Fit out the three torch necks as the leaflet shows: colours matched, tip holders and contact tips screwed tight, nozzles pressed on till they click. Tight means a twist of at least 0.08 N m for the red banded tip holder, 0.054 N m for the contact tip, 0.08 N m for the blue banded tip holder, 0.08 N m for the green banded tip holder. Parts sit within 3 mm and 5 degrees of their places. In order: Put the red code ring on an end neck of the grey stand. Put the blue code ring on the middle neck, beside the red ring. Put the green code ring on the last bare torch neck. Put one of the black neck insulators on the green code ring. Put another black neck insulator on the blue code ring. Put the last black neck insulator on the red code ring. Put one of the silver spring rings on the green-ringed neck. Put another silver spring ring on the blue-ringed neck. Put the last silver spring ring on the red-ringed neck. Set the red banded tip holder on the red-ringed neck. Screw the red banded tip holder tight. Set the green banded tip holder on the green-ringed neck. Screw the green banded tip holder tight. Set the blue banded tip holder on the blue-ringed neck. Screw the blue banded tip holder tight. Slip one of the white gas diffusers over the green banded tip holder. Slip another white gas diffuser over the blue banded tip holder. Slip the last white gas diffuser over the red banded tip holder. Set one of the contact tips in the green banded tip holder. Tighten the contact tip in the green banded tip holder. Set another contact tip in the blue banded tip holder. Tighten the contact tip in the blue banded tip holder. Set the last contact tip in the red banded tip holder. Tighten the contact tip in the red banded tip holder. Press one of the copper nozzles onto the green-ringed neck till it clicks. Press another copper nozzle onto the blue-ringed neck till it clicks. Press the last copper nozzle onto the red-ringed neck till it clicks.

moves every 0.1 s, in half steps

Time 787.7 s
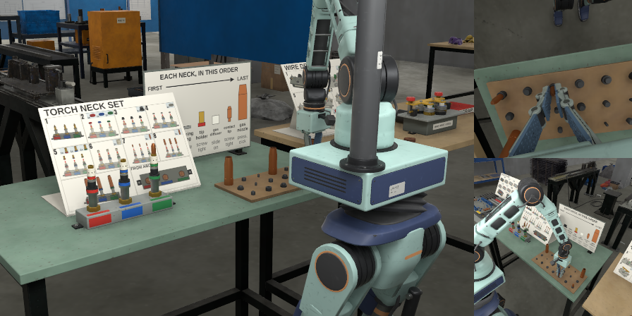C516 R559633693500600500429500429011e563489648

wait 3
R499502498
hold
hold
R500490500
R497476497500498500500
R480464489500490500500
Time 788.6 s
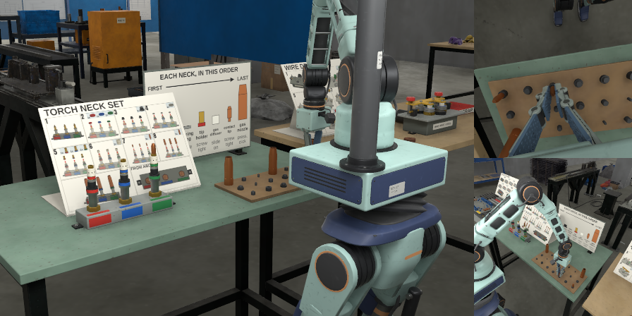C516 R559631693500600500430500429011e563487647

R458460477500478500500
R430456462500468500500
R410452451500460500500
R396450445500456500500
